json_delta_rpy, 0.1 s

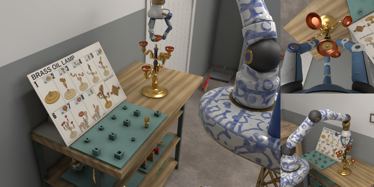R 556 -121 292, 0 0 -100, 81 59 0, 48, tips 0 -32 146, 27 16 146, -28 16 146. Base. Camera -131 945 712, 51 -70 -49, -80 -59 1

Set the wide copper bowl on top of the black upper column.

{"arm": {"grip": 0.23, "middle": {"middle_x": -0.7, "middle_y": -1.6, "middle_z": -0.3}}}
